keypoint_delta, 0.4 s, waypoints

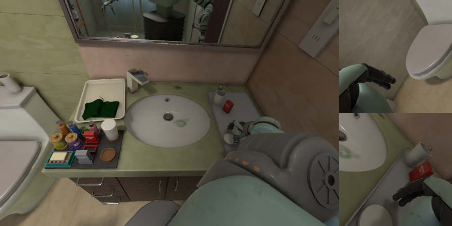R 325 552 372, 0 100 0, 2 0 100, 68, tips 13 -1 105, 18 79 105, 3 80 105. L -488 463 -67, 0 100 0, 97 0 -24, 81, tips 13 10 103, 18 -89 104, 3 -90 105. Base. Head -46 45. Camera 601, 5 75 66, 100 -7 0

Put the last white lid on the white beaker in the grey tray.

R497521500503500504503501495t500500500i500500500m500500500 L500500501500499499500500499 B500500500
